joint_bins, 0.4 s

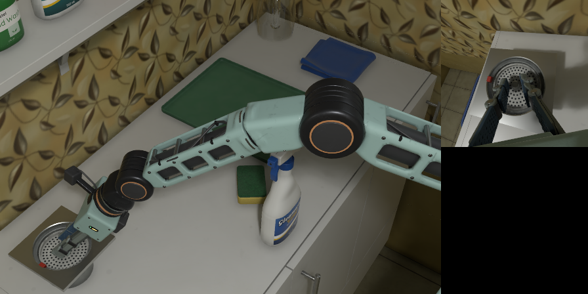R joints -31 64 3 60 -5 18 4, 724 438 90, 52 33 -79, 53 -85 -2, 26. Torso joints 427. Base. Camera -2 780 1078, 48 -53 -70, -75 -66 -1

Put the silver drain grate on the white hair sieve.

129 107 121 148 130 131 135 47 128 128 128 128
